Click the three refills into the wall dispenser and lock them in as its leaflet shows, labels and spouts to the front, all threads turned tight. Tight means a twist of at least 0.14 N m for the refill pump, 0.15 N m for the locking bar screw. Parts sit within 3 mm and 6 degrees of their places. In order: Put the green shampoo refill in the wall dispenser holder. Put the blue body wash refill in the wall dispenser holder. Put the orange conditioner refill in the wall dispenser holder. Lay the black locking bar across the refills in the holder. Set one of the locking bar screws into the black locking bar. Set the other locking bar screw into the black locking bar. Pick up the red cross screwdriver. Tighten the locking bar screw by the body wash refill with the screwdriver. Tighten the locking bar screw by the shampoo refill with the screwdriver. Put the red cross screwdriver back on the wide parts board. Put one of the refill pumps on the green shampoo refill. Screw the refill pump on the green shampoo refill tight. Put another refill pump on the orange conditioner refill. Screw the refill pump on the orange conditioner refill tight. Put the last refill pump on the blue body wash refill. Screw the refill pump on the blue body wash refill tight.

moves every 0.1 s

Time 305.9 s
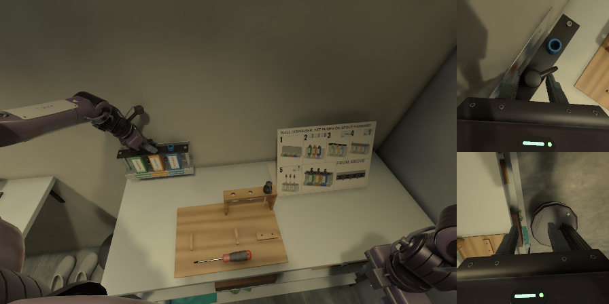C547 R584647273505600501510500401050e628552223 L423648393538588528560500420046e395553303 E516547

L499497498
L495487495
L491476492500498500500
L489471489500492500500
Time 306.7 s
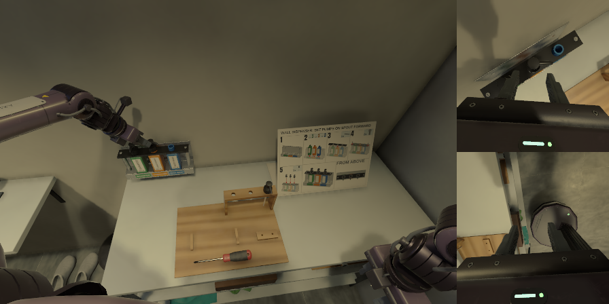C547 R584647274505600501510500401050e628552223 L420635387519588543591500459046e383550290 E516547

L512498498500447500500e514499520
L512500501500448500500e526500534
L511500502500449500500e538498543
L509500505500447500500
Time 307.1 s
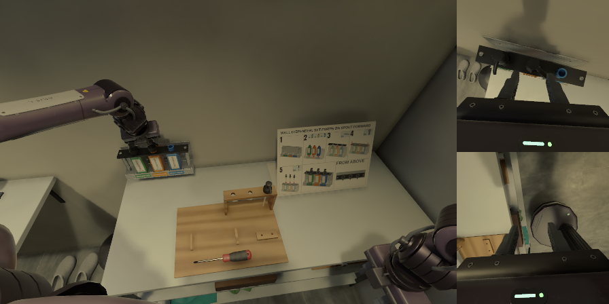C547 R584647274505600501510500401050e628552223 L425635387483588544593500536046e393549301 E516547

L507503507500445500500
L502511507500453501500
L495521507500464501500
L489524506500478500500
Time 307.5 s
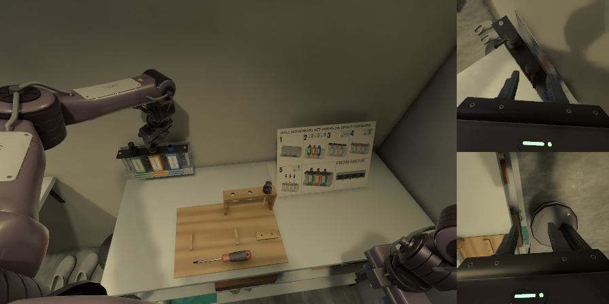C548 R583647273504600501510500401050e627552222 L425640391458588522548501588046e416554317 E516547

L488523504500490500481
L490516502
L494509500
L497503499
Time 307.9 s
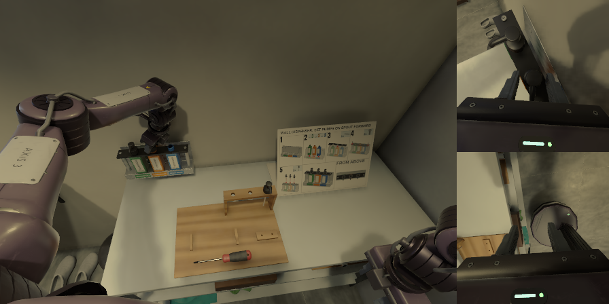C547 R584646273505600501510500401050e628552222 L422648393456588518540501592038e422558319 E516547

hold
L500500498
hold
hold
hold
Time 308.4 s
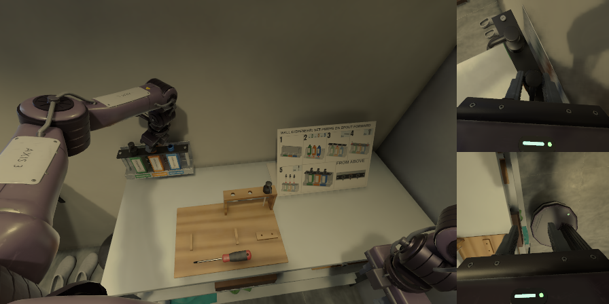C547 R584647273504600501510500401050e628552223 L422648393456588519540500592031e422559319 E516547

hold
L499500499500517500500
L500500499500535499500
L500500500500546499500e452486477
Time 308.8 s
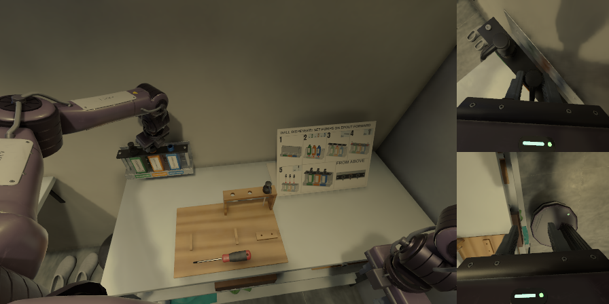C547 R583647273504600501510500401050e627552223 L421648393465588532569500573031e411556315 E516547

L500501499499552500500
L501501499499555500500
L502501499499556500500
L502501499500556500500e478496481
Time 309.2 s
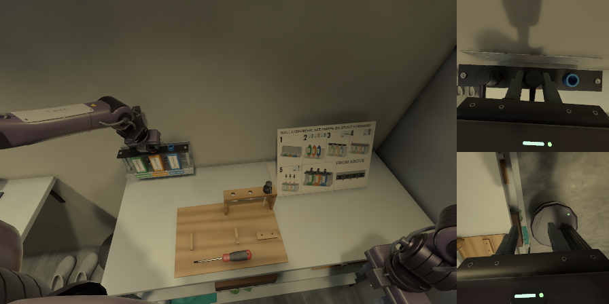C547 R584647274504600501510500401050e628552223 L423648394501588547600500498031e394552303 E516547

L502501498500555500500
L502501498500552501500
L502501497500547501500
L501500497500534500500
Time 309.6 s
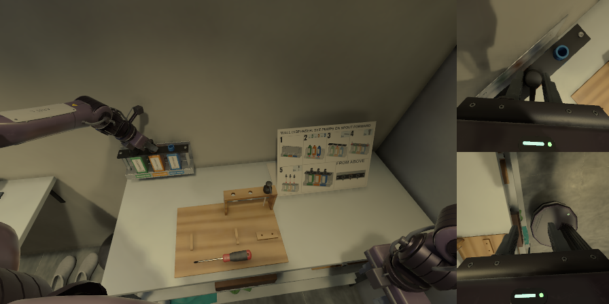C547 R584647274505600501510500401050e628552223 L423648394533588534573500431031e392551301 E516547

L501500498500521500500e511506509
L501500498500510501500
L501500498501504500515
hold
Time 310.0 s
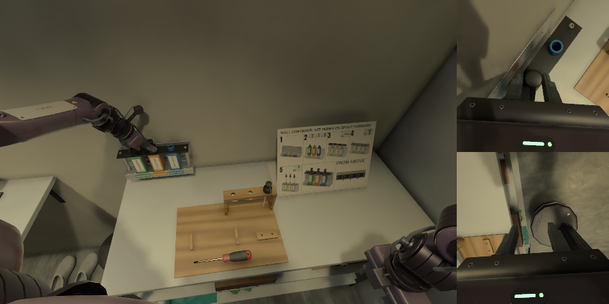C547 R584646273505600501510500401050e628552223 L423648393537588530563500422031e394552303 E516547

hold
hold
hold
hold
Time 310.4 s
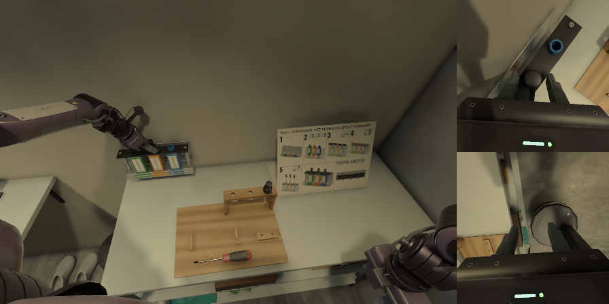C547 R584646273505600501510500401050e628552223 L423649393537588530562500422046e394552303 E516547

L499497498
L495487494
L491476490500499501500
L490471488500492500500
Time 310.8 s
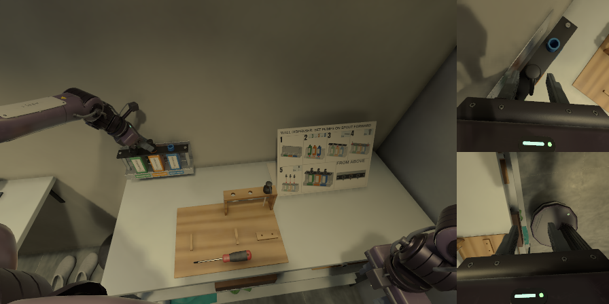C548 R584646273505600501510500401050e628552222 L421642391536588531564501423046e391550299 E516547

L492472487500482500500
L499481488499467500500
L506490491499453500500
L511495495500447500500
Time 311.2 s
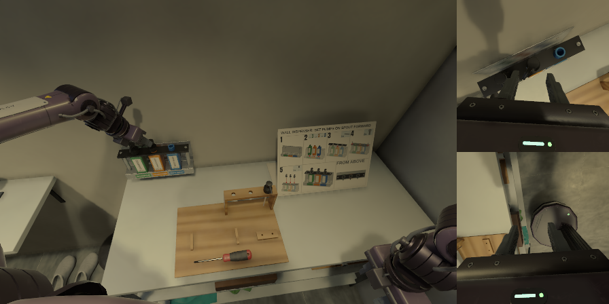C547 R584646274505600501510500401050e628552223 L421635387514588545595500470046e383549290 E516547

L512498498500447501500
L512499500500447501500
L511500502500447500500
L509501505501446500500
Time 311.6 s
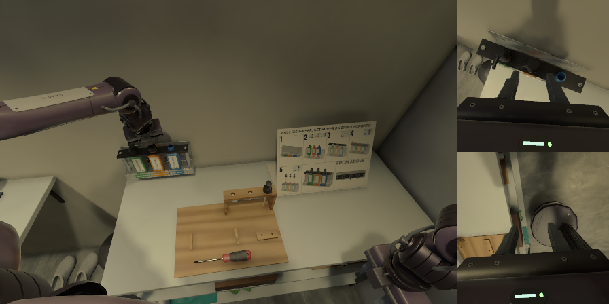C547 R584647274505600501510500401050e628552223 L425635388477588541587500548046e393549302 E516547

L507504507500446501500
L501512508500455501500
L494521508500466500500
L489524505500479500500
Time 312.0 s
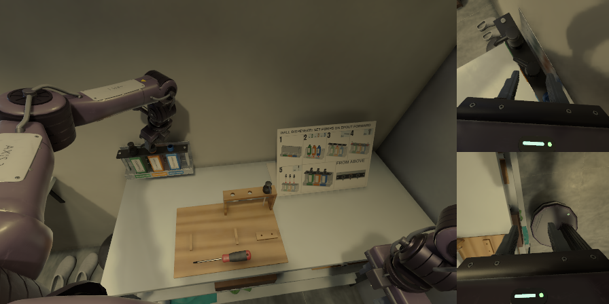C548 R583647273504600501510500401050e627552222 L424642391457588520543501590046e417554317 E516547

L488522503500491500481
L490515501
L494508500
L498504500
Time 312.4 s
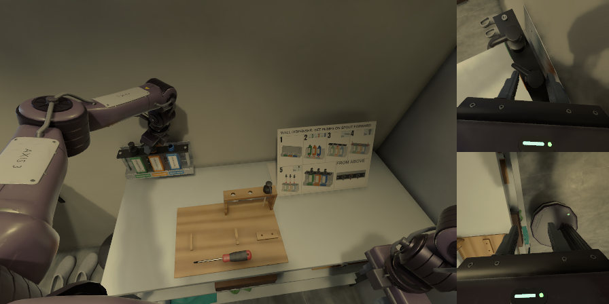C547 R584646273505600501510500401050e628552222 L422648393456588518539501592041e422559319 E516547

hold
hold
hold
hold
hold
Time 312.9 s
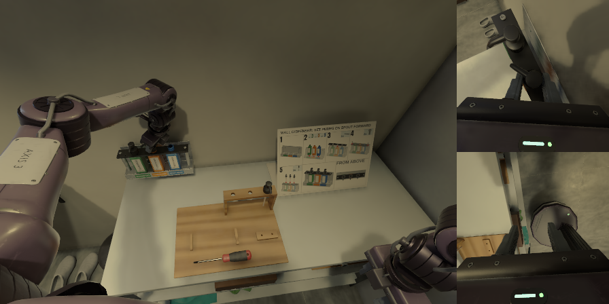C547 R584647273504600501510500401050e628552223 L422648393457588518540500592031e422559319 E516547

L500499499500518500500e480492493
L500499499500537500500
L500499499500548500500
L501500499500553500500
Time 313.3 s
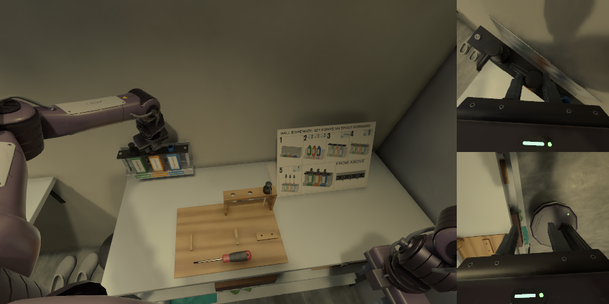C547 R584647273504600501510500401050e628552223 L422649394474588539583500555031e406555311 E516547

L501500499499556500500
L502500498499557500500e470492476
L502500498500558500500
L502500498500557500500
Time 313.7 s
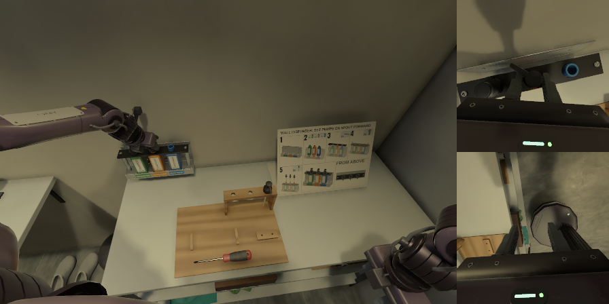C547 R584647274505600501510500401050e628552223 L423649394513588546596500472031e391552300 E516547

L502500497500554500500
L502500497500548500500
L501499497500535501500
L501499497500521501500e512506512
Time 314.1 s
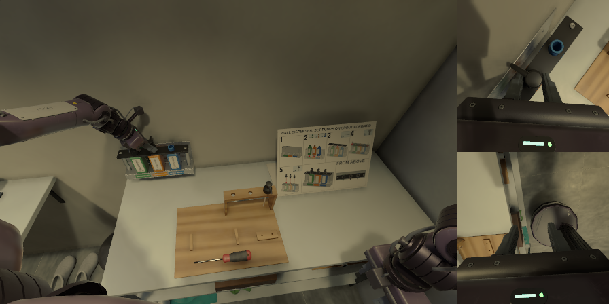C548 R584647273505600501510500401050e628552223 L423649393538588529561500420031e394551302 E516547

L501499498500510500500
L501499498500503500515
hold
hold
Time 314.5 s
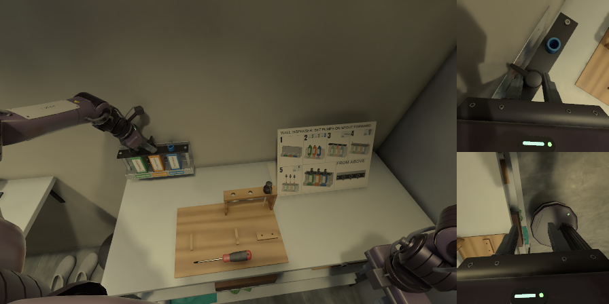C547 R584647273505600501510500401050e628552223 L424649393539588527556500417031e396553304 E516547

hold
hold
L500499498
L499499499500497500500
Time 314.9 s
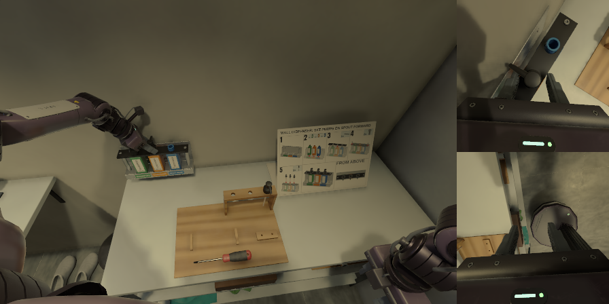C547 R584647273505600501510500401050e628552223 L423649393539588527557500418046e395553304 E516547

L499499499500482500500
L499499499500465501500
L499499499500453501500
L499498500500446500500
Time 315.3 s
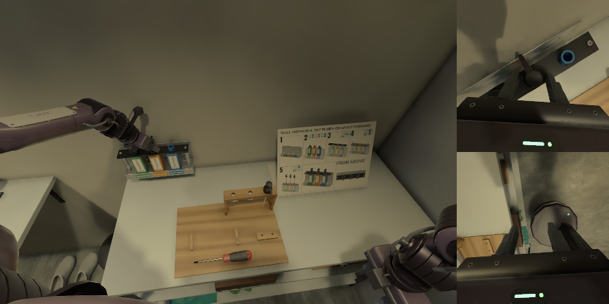C547 R584647273505600501510500401050e628552223 L423649393518589543592500461046e390554299 E516547

L499498500501443500500
L500499500501443500500
L499499499500443500500
L498499499500444501500
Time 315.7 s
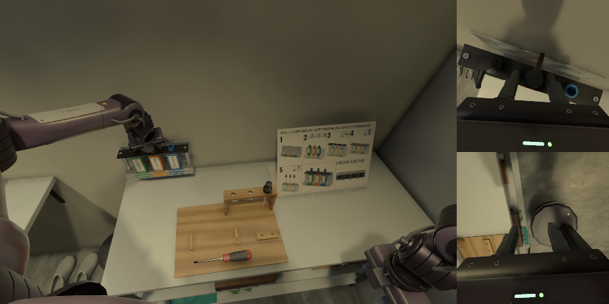C547 R584647274505600501510500401050e628552223 L422649394479588542589500545046e397556305 E516547

L498499498500446501500e554508536
L499499497500451501500
L500497497500465501500
L500498496499479500481
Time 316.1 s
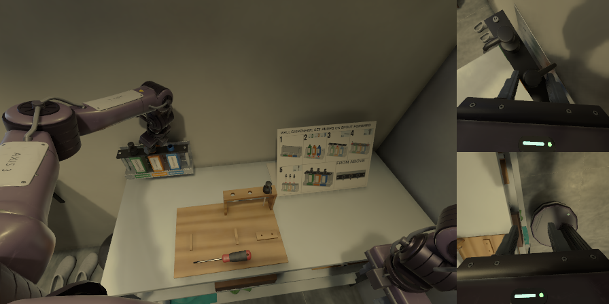C548 R583647273504600501510500401050e627552222 L422649393458588521546500589046e416560316 E516547

L498499497500489500500
L498499498500496500500
L499499498500499500500
L500499499
